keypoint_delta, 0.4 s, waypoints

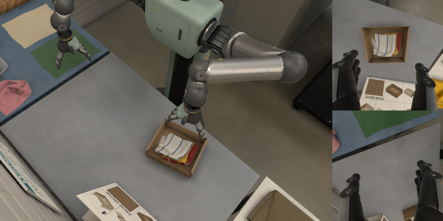R -352 1007 839, 0 100 0, 85 0 53, 126, tips 0 -76 145, 23 74 147, 0 74 146, -23 74 147. L 158 952 487, 0 100 0, 84 0 -54, 126, tips 0 76 145, 23 -74 146, 0 -74 147, -23 -74 146. Base. Camera 1202, 7 86 50, 100 -8 0

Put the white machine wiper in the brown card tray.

done
